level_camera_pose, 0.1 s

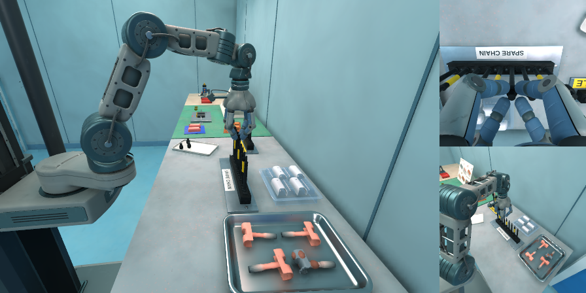R 67 259 707, 0 100 0, 66 0 75, 18, tips 0 -19 156, 18 0 157, 0 18 156, -19 0 156. Base. Camera 435, 0 40 92, 100 0 0
R517565427500600500566500575018t500500500i500500500m500500500r500500500 B500500500

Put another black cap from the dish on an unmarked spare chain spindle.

R517565427500600500566500575025t500498500i504500500m500504501r497500500
